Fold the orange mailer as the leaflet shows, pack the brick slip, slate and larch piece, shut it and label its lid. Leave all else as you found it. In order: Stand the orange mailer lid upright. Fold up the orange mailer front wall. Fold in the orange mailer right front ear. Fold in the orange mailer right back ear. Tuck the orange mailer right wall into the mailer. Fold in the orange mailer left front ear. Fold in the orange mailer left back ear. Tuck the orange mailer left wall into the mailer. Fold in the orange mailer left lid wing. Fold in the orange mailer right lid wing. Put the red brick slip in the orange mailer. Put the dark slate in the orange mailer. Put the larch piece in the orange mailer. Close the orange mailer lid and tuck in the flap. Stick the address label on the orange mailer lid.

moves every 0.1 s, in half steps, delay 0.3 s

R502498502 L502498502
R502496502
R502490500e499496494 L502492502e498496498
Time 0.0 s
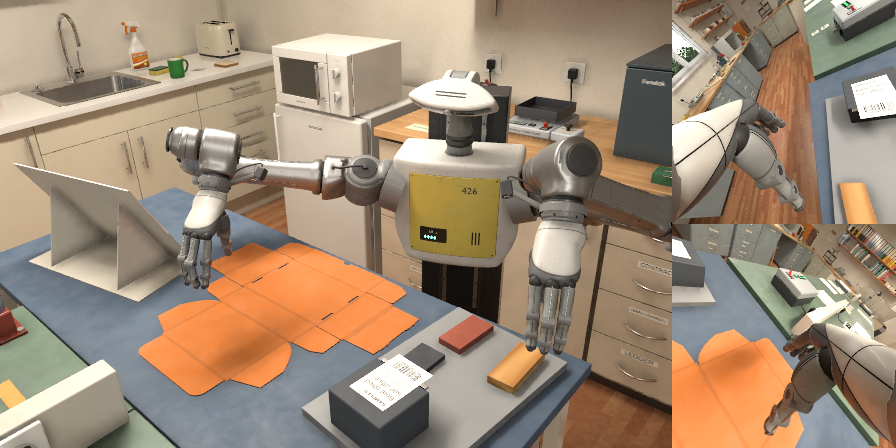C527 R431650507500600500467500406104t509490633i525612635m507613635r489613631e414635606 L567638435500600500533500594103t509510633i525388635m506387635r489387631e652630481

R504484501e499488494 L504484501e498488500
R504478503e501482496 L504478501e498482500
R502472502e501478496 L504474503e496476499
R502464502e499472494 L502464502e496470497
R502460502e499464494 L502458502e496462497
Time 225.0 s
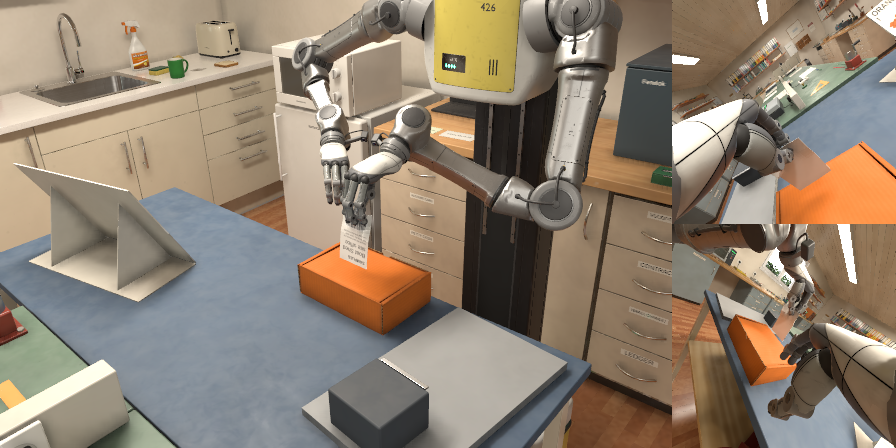C527 R494655590500591460500460409066t512509634i525592635m506592635r488593631e477592714 L500639529474593474566537565000t518454632i524443635m506443634r489451629e605637528

L505528505t493477489
L509526508t493477489e512502500
L515524510t493477489
L518520513t493476489m500508496
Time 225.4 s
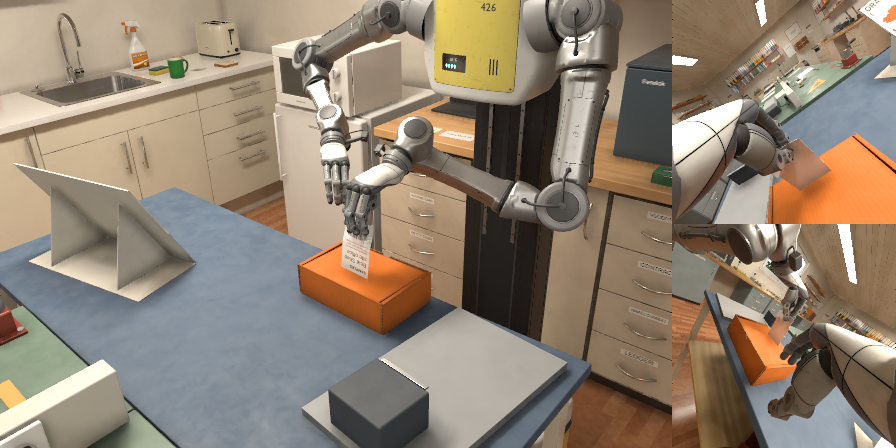C527 R494655590500591460500460409066t512509634i525592635m506592635r488593631e477592714 L501645530473593474566537565000t518454632i524443635m506443634r489451629e609639529

L519520517t492476489
L519520517t492476489
L518524515t492476489
L516526513t492476489
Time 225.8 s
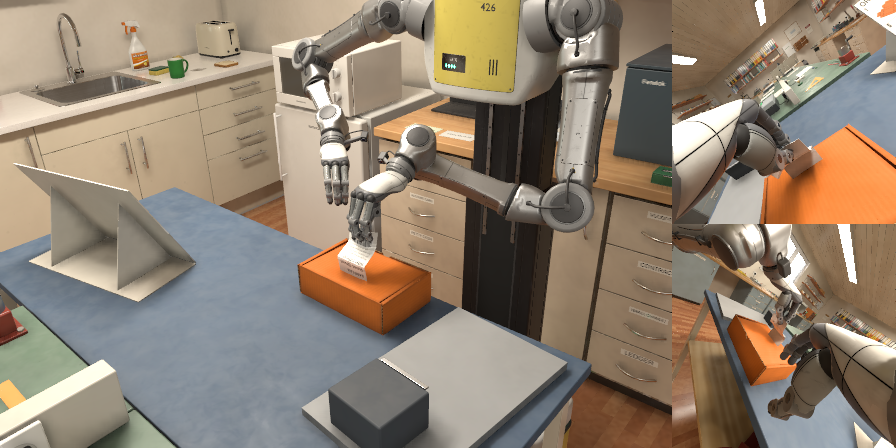C527 R494655590500591460500460409066t512509634i525592635m506592635r488593631e477592714 L504651532473593474566537565000t518455633i523444634m507444634r489450629e613640531

L514528512t492476489
L514526512t492476489
L513526510t492476489e512502502
L509526508t492475488
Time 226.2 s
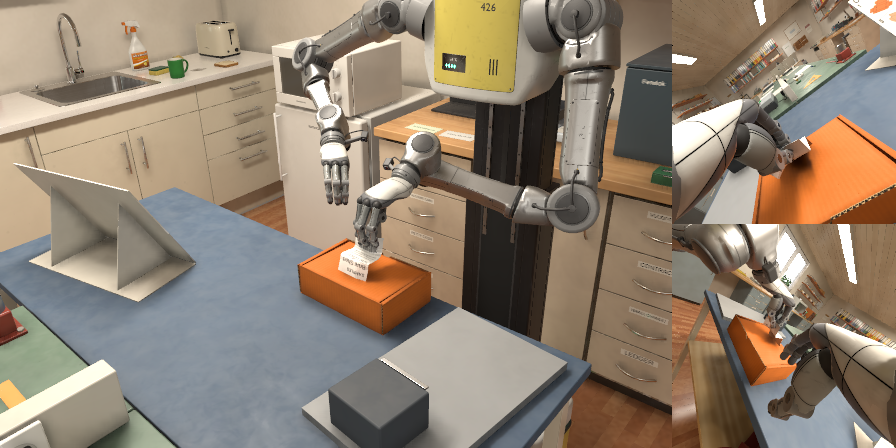C527 R494655590500591460500460409066t512509634i525592635m506592635r488593631e477592714 L507656535473593474566537565000t518455633i523444634m507444634r489450629e617641533

L507526505t492475488i497518491
L508520503t492474488r500501500
Lt492475488
Lt492475488i495514493
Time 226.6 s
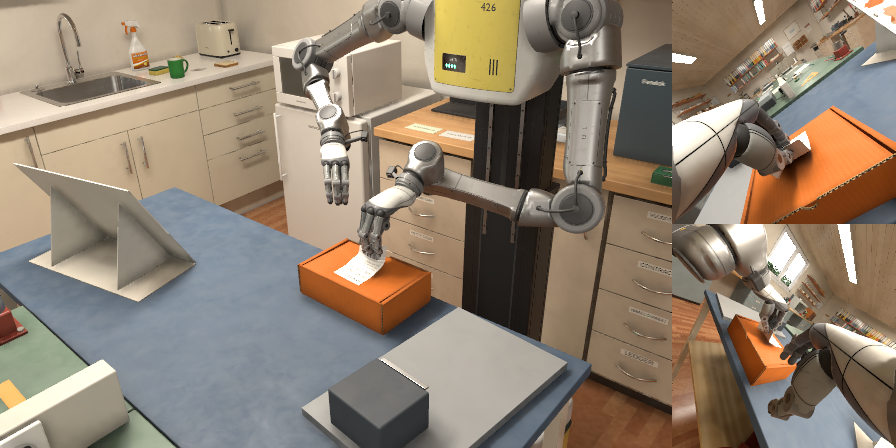C527 R494655590500591460500460409066t512509634i525592635m506592635r488593631e477592714 L509662537473593474566537565000t518455633i524445634m507444634r489450629e619642534

Lt492478489i495512494
L502498500t493484493i497510495m499506497r500498501
Lt496492497i501506498m499503499r500499500
L500496498t500500501i501501500m501500500r500501500
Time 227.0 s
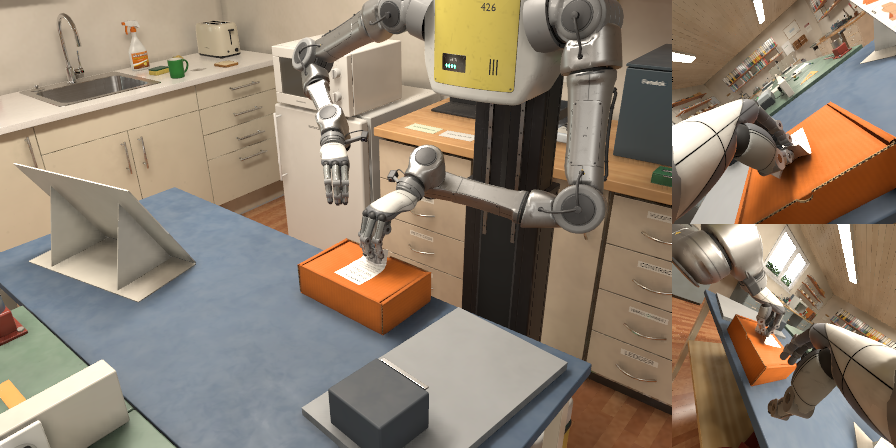C527 R494655590500591460500460409066t512509634i525592635m506592635r488593631e477592714 L509663537473593474566537565000t518455633i523444634m507444634r489451629e620642535

L498496498t500501500i501500500m500499500r500500499
L496496497i500499500
L497496495t500499499i500500499
L497496495502500498500
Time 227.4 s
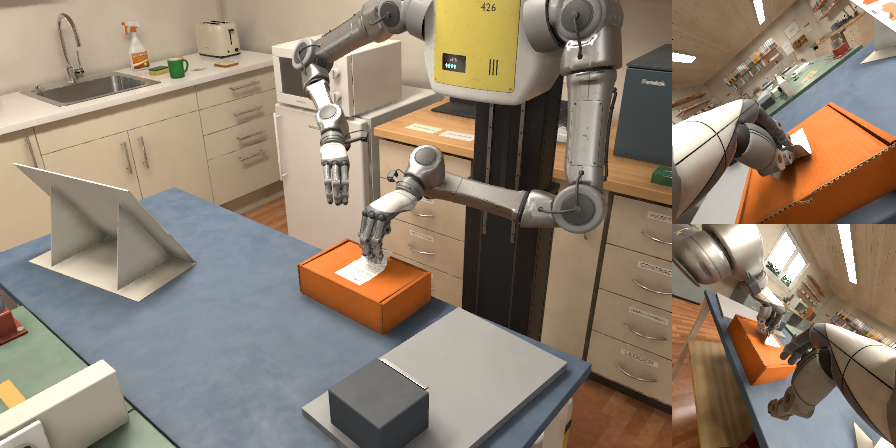C527 R494655590500591460500460409066t512509634i525592635m506592635r488593631e477592714 L509663537474593474566537565000t517457634i525444635m508443634r489451629e619642534

L496496497505500497500t500503500i500496500m501496500r500496501
L496496497505500497500t499509500i500490500m500490500r500488501
L496496497505500495500t499506500i500493500m500494500r500492501
L497498495507498493500t499509501i500493501m499494501r500490501
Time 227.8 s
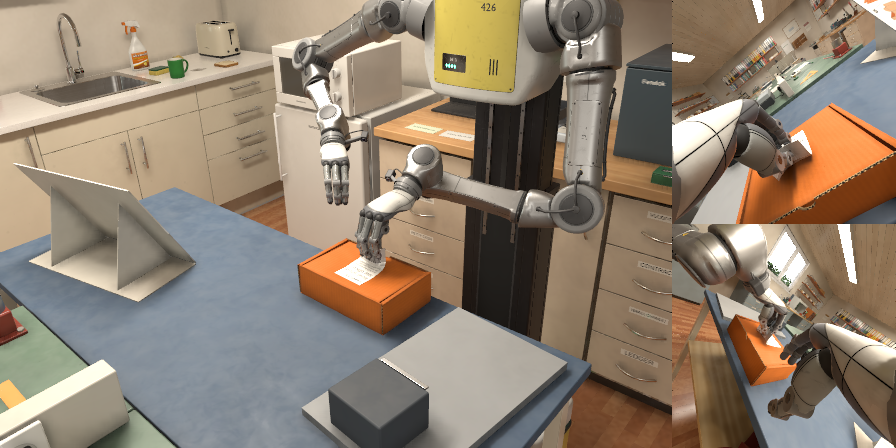C527 R494655590500591460500460409066t512509634i525592635m506592635r488593631e477592714 L507663536475594475567535565000t517458633i526443634m507442634r488449629e618642534

L495498493510498491500t498511501i500493501m500494501r500489501
L495498493510500491500t498515501i499490501m500491501r500486501
L495498493510500489500t499508500i499496500m500496500r500492501
L495498491512500488500t499507500i499496500m499496500r500494500
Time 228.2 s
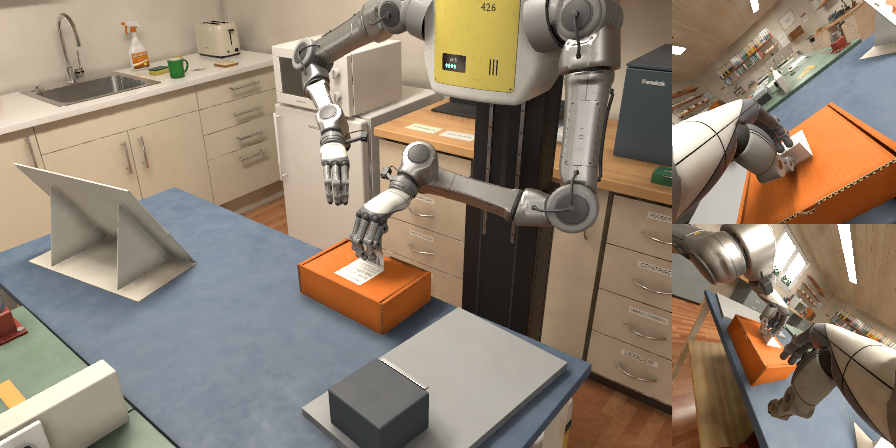C527 R494655590500591460500460409066t512509634i525592635m506592635r488593631e477592714 L506663535480596480568529568019t516468634i526433635m507433635r488436630e615642534

L495500493512500488500t499507499i500495500m499495500r500493500e473492492
L495500493512498488500t498511499i500491500m500491500r500490500
L495500493512498486500t499505500i500496500m500496500r500496500
L495502493512500488500t499505500i500496500m500496500r500496500
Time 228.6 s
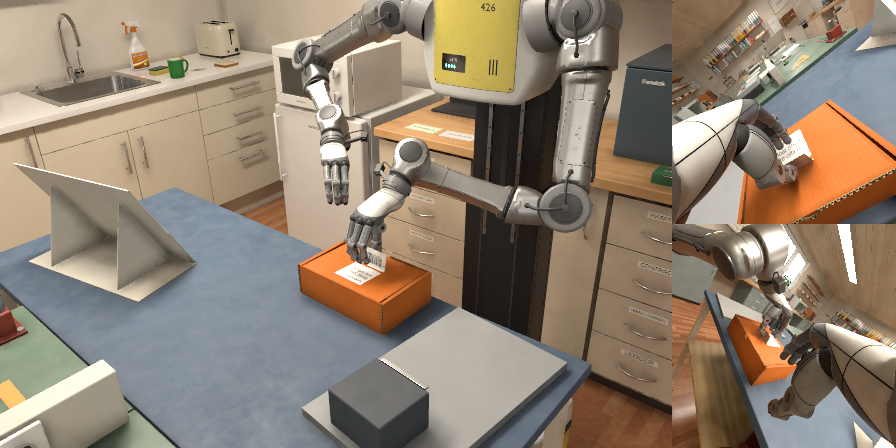C527 R494655590500591460500460409066t512509634i525592635m506592635r488593631e477592714 L505663534488599488570517569037t514479634i525426635m506426635r488425631e611641533

L495502493512500490500t499505500i500495500m500495500r500495500
L497502493512500490500t499506499i500493500m500493500r500493500
L497502493514500486500t499505500e472486485
L497504493517500483500e465476468
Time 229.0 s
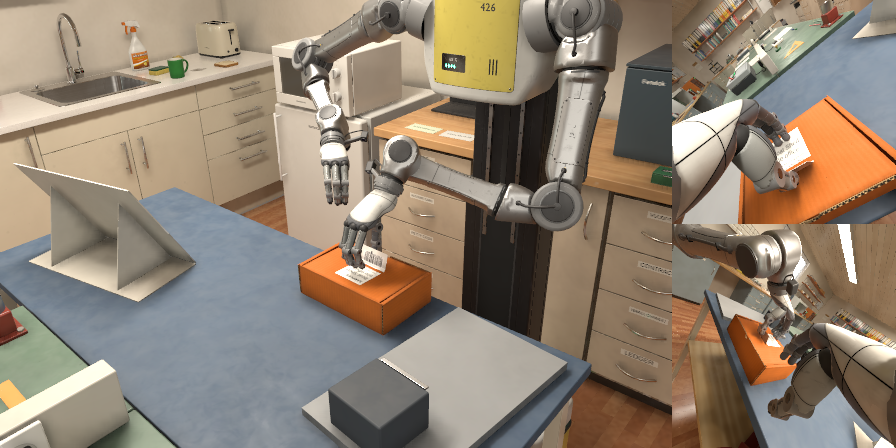C527 R494655590500591460500460409066t512509634i525592635m506592635r488593631e477592714 L503664533497600497570504571052t512487633i525419635m506419635r488418631e606639533

L495506493520500479500t500498501e462470457
L495508493522500479500t501494501e462468457
L499504494519500485500e471474467
L502504498510500491500t500497500i500500501
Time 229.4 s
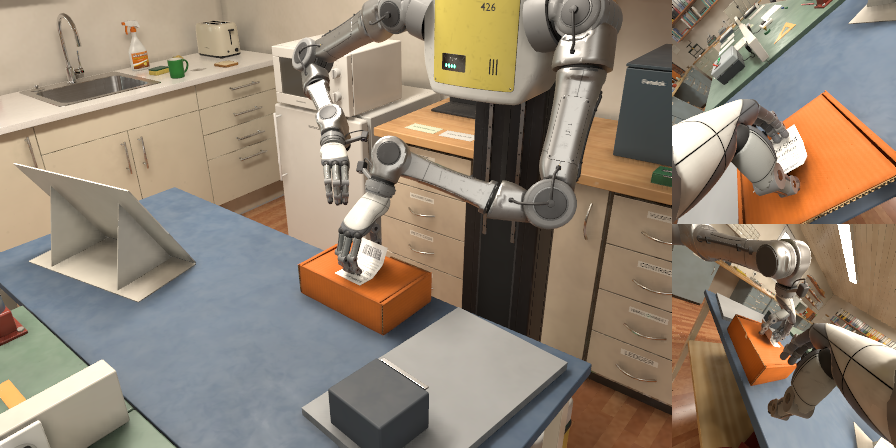C527 R494655590500591460500460409066t512509634i525592635m506592635r488593631e477592714 L503665532510599509570487570061t512491634i525414635m506414635r488413631e599635527

L509504506r500499500
L516506513498500500500i500498500m500498500r500498500
L525506520t500502500i500497500m500496500r500496500
L530506527500500500500t499504500i500495500m500494500r500495500
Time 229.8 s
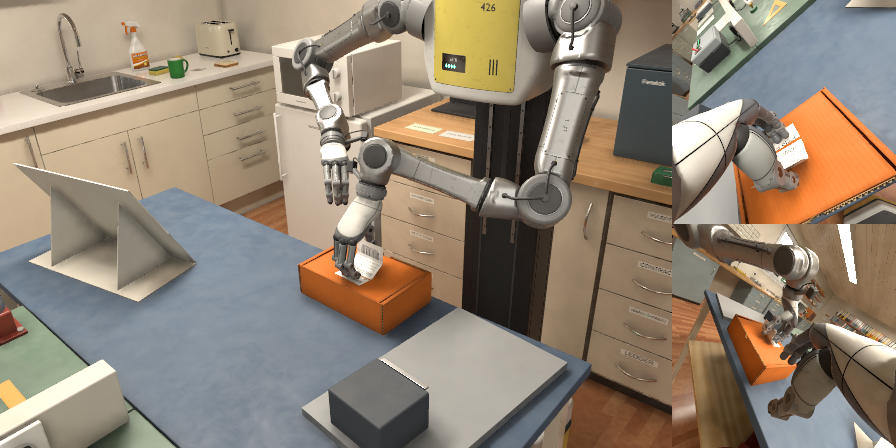C527 R494655590500591460500460409066t512509634i525592635m506592635r488593631e477592714 L502665532516597517568477569056t513486634i524414636m506414635r488413631e596632523

L533504532t500503500i500497500m500497500r500497500
L537504534t499505500i500495500m500495500r500496500
L541504537t500502500i500499500m500498500r500498500
L544504542t499505500i500495500m500495500r500495500e522512514
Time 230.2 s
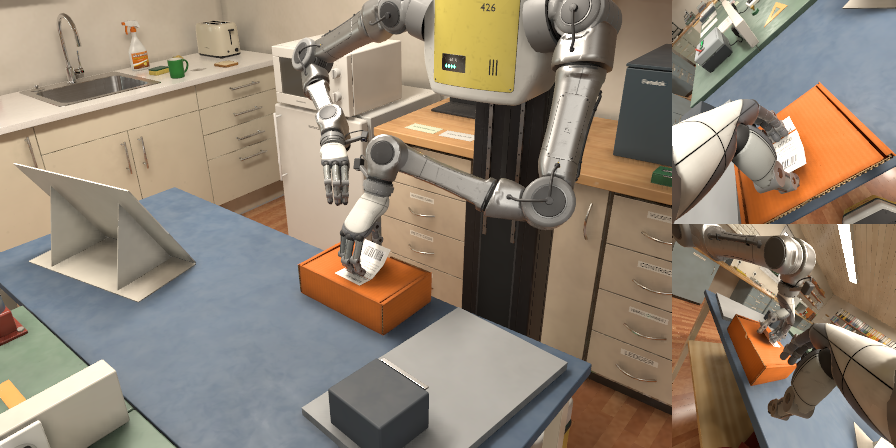C527 R494655590500591460500460409066t512509634i525592635m506592635r488593631e477592714 L507665537515598515569479570065t512489634i525407635m506408635r488408631e600635525

L544504544t500502500i500499501m500498500r500497500
L544502542t499505499i500496500m500495500r500495500
L527502523t499505499i500497500m500496500r500495500
L495502491t499505500m500496500
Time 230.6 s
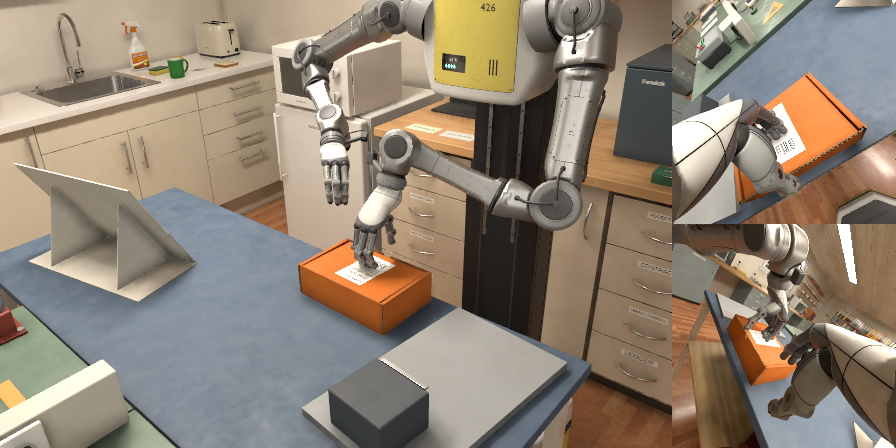C527 R494655590500591460500460409066t512509634i525592635m506592635r488593631e477592714 L515665545515598515569479570074t511493634i525401635m506404635r488404631e605637528

L471502467
L460502457i500498500
L460502457
L462504457i501495500
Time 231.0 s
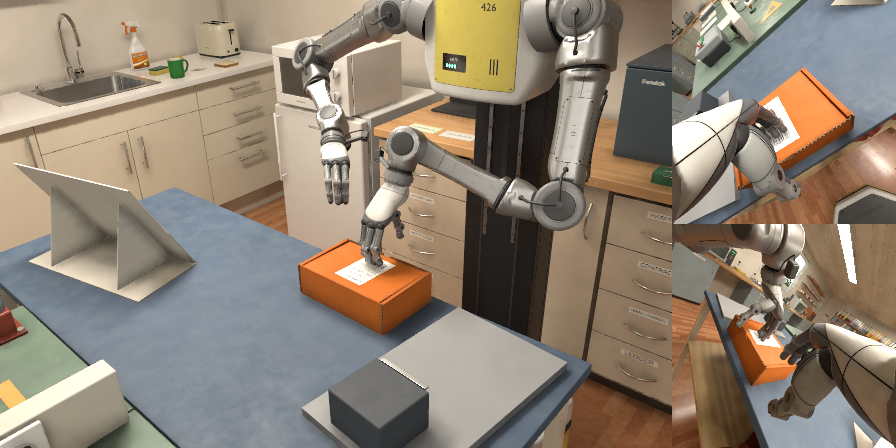C527 R494655590500591459500459409066t512509634i525592635m506592635r488593631e477592714 L515665545516598516569478569081t511499634i525401635m506401635r488399631e605637529

L462504457i501493500m500498501e471480479
L462504457i501491500m500497501e471478479
L471506465i500490499
L487506482i500490499
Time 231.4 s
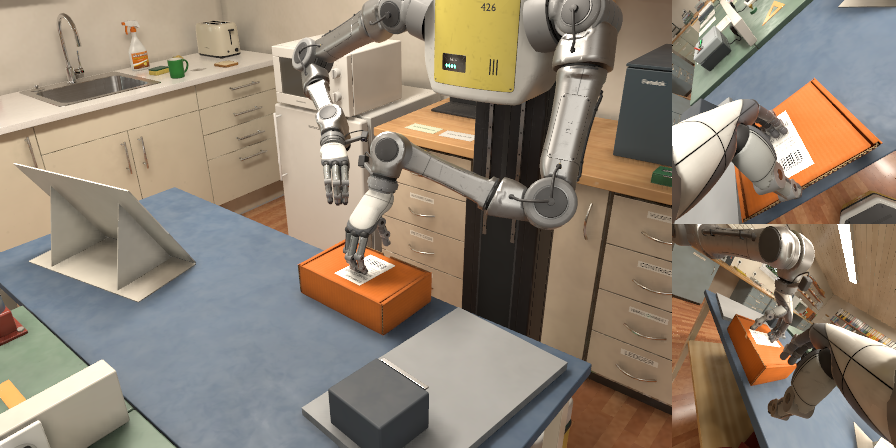C527 R494655590500591459500459409066t512509634i525592635m506592635r488593631e477592713 L506665536516597516569478569079t511499634i525405636m506401635r488399631e599634525

L499508494i500490498m500497500
Li500490498m500496500
Li500490498
L502490498t499504500i500486498m500491500r500496500
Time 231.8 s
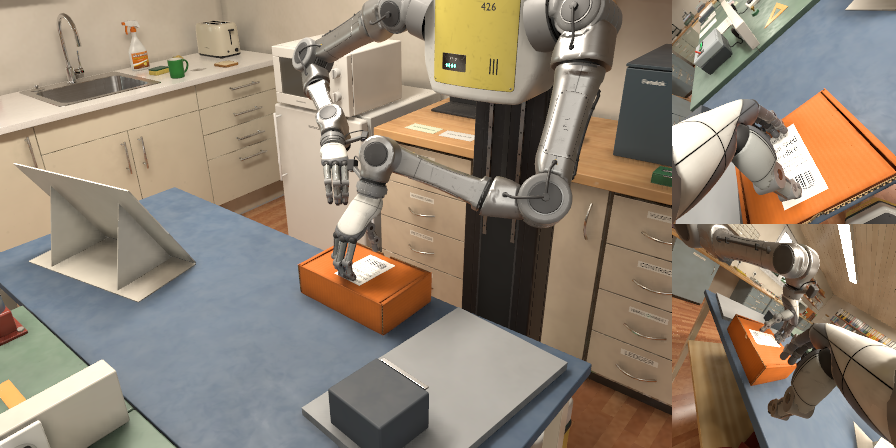C527 R494655590500591459500459409066t512509634i525592635m506592635r488593631e477592714 L502664532515598515569478569081t511499634i525402636m506401636r488399631e596632523

L502456498t499507500i500486498m500486500r500492500
L515440496500508502500t499509499i500495500m500487499r500491500
L536452492497522508500t499508499i500499500m500494499r500492500
L553468486496532512500i500502501m500499500
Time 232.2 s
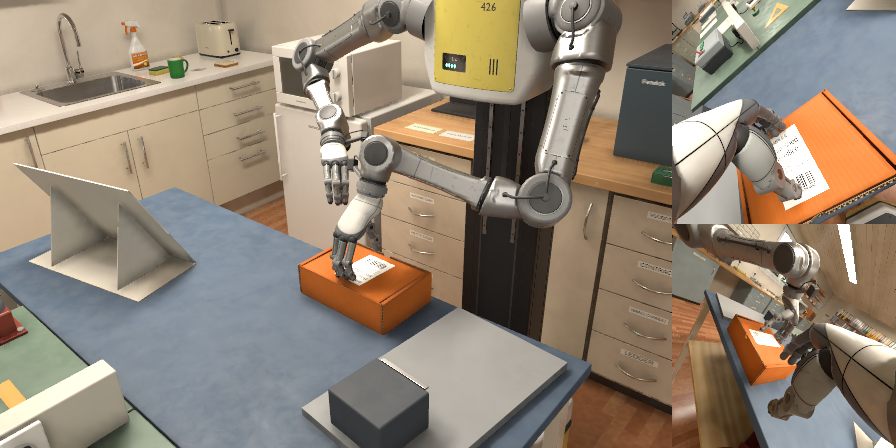C527 R494655590500591460500460409066t512509634i525592635m506592635r488593631e477592714 L502661531516597516568478569096t510503634i525387634m506392636r488395631e595631522

L559474483496538513500
L560476481498538514500e585486451
L558478481498536514500
L555478483496536513500i500501500
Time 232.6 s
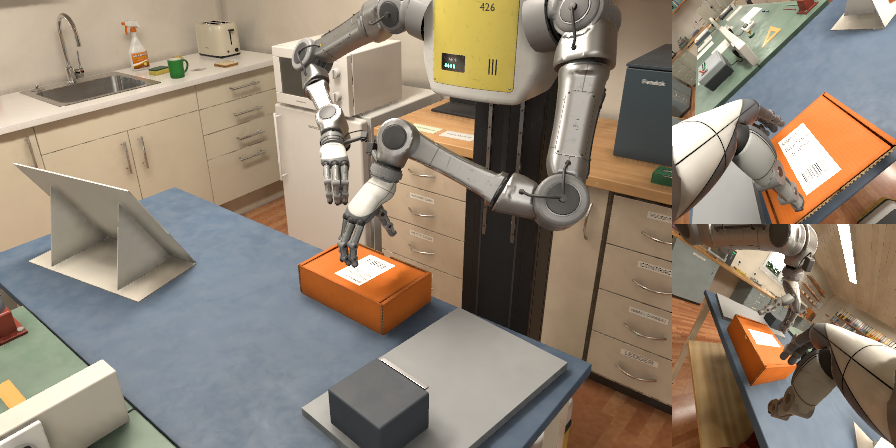C527 R494655590500591459500459409066t512509634i525592635m506592635r488593631e478592714 L510653529511599510583485554103t509511633i525387634m507387635r488387631e606630515

L555476483496536513500
L557476483498536514500
L560478481498536514500
L558478481496536513500
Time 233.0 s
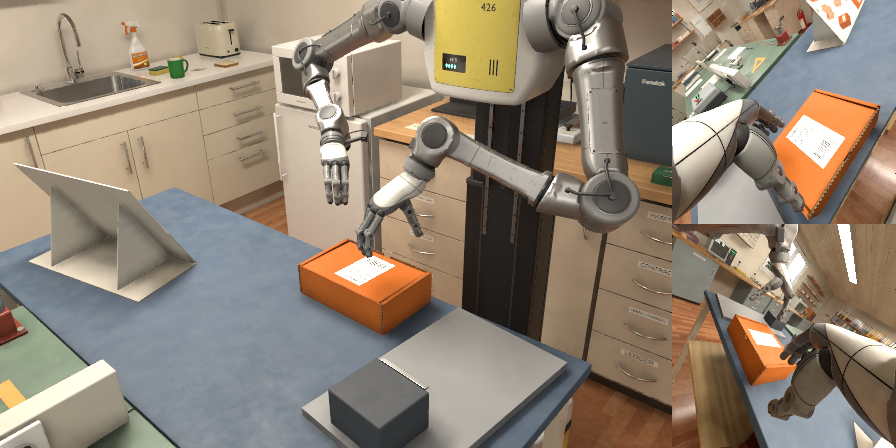C527 R494655590500591460500460409066t512509634i525592635m506592635r488593631e478592714 L521648525503600505595496530103t509511633i525388635m507387635r488387631e625626506

L558478481496536513500
L558478481498538514500
L558478479498538514500
L545482485498528512500
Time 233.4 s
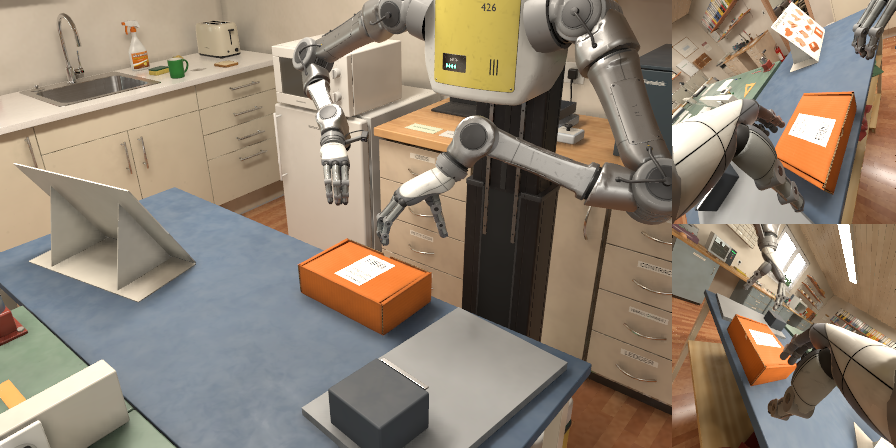C527 R494655590500591460500460409066t512509634i525592635m506592635r488593631e478592714 L533643521494600502600506503103t509511633i525388635m507387635r488387631e644616499

L522490491
hold
L500498500500500500500
hold
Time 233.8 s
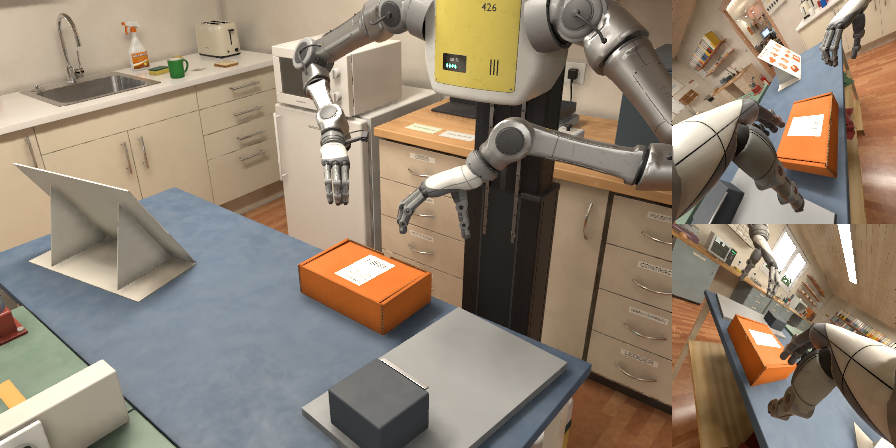C527 R494655590500591460500460409066t512509634i525592635m506592635r488593631e478592714 L541640517486599502598514484103t509511633i525388635m507387635r488387631e658605495

hold
hold
hold
hold
hold
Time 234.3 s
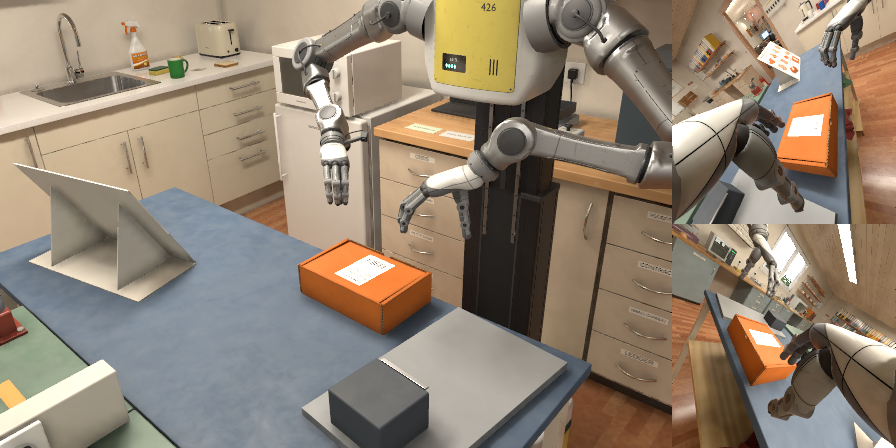C527 R494655590500591460500460409066t512509634i525592635m506592635r488593631e478592714 L541640517486599502598514484103t509511633i525388635m507387635r488387631e658605495

hold
hold
hold
hold
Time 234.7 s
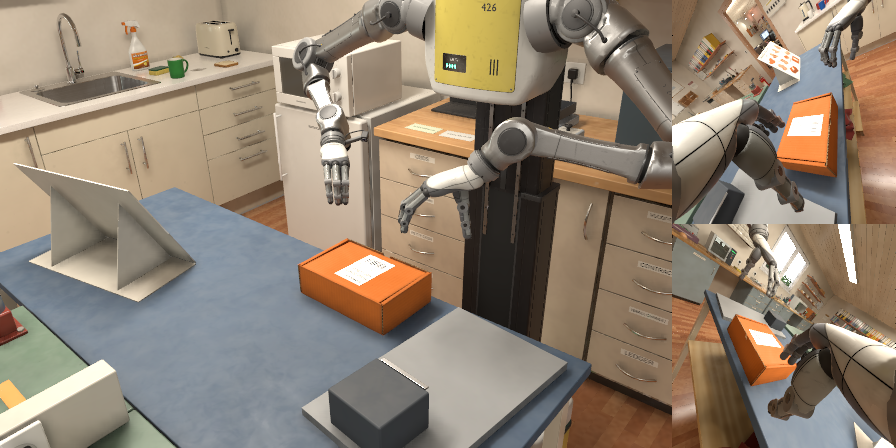C527 R494655590500591460500460409066t512509634i525592635m506592635r488593631e477592714 L541640517486599502598514484103t509511633i525388635m507387635r488387631e658605495

hold
hold
hold
hold
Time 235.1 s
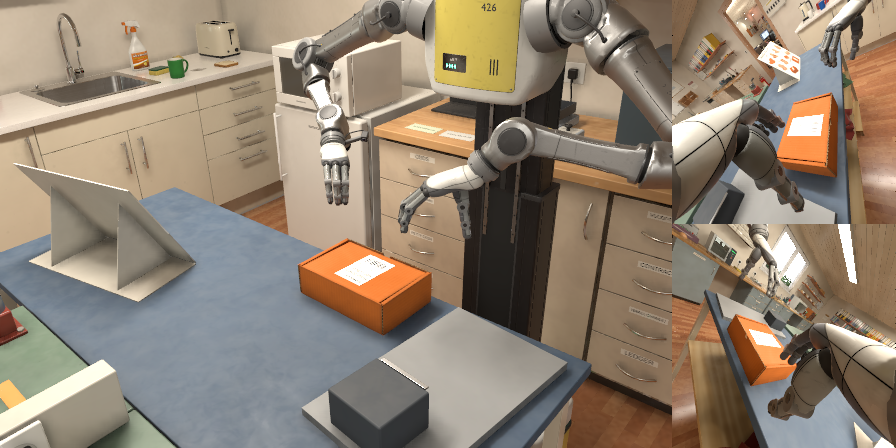C527 R494655590500591460500460409066t512509634i525592635m506592635r488593631e477592714 L541640517486599502598514484103t509511633i525388635m507387635r488387631e658605495

done
